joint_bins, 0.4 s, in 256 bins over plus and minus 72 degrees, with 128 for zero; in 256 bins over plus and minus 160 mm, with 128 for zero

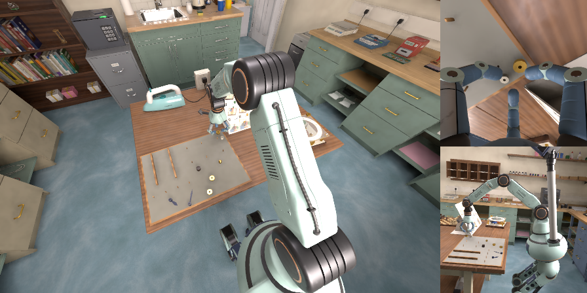R joints 3 39 83 0 49 65, 551 -34 50, -1 -1 -100, 37 -93 0, 36, tips 0 -26 133, 23 13 133, -22 13 133. Torso joints 222. Base. Head -24 55. Camera 42 181 679, 52 -23 -82, -41 -91 0

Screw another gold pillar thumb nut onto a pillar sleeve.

128 132 125 128 128 128 65 128 128 128 128 128 128 128 128 128 128 128 128 128 128 128
